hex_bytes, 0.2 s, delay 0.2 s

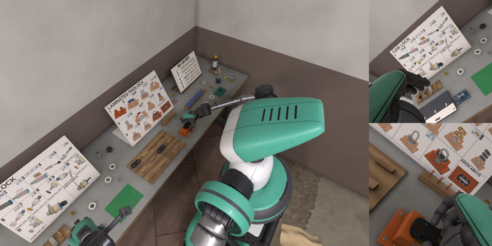R 15 1082 875, -5 100 -3, -84 -2 55, 16, tips 18 25 107, 17 67 109, 6 44 64, -10 42 57, -22 42 52. L -275 746 157, 0 100 0, 82 0 -57, 96, tips 15 12 123, 21 -106 124, 4 -106 125, -13 -107 122, -28 -104 102. Base. Camera 1127, 0 77 64, 100 0 0

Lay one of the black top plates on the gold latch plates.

7FE802818800800800FDB800800800800800800800800800800800800800800800800800800800800800000800800800800800800800800800800800800800800800800800800
